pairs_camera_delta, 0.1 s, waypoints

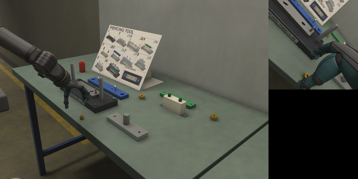R -230 53 961, -2 92 40, 75 -25 61, 66, tips 13 0 105, 20 78 106, 6 78 106. Base. Camera 500, 2 -92 -40

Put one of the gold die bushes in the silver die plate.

position x=+22 y=+15 z=-13 rotation rx=-0.3 ry=-0.1 rz=+0.3 grip=+1 thumb thumb_x=+0 thumb_y=+0 thumb_z=+0 index index_x=+0 index_y=+0 index_z=+0 middle middle_x=+0 middle_y=+0 middle_z=+0 | base forward=+1 left=+1 turn_left=+0.0
